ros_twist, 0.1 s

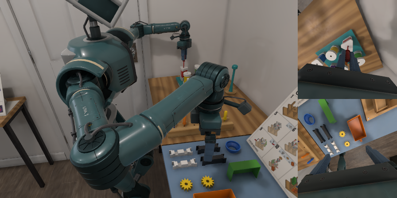R 413 -298 245, 0 0 -100, 0 -100 0, 110. L 390 546 186, 0 -3 -100, 55 84 -3, 13. Base. Camera 324 -721 660, -13 84 -53, 99 11 -7

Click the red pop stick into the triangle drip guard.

right_twist: {linear: {x: 0.000, y: 0.000, z: 0.000}, angular: {x: 0.00, y: 0.00, z: 0.00}}
right_gripper: {position: 0.110}
left_twist: {linear: {x: -0.001, y: 0.000, z: -0.035}, angular: {x: 0.00, y: 0.00, z: 0.00}}
left_gripper: {position: 0.000}
cmd_vel: {linear: {x: 0.000, y: 0.000}, angular: {z: 0.00}}
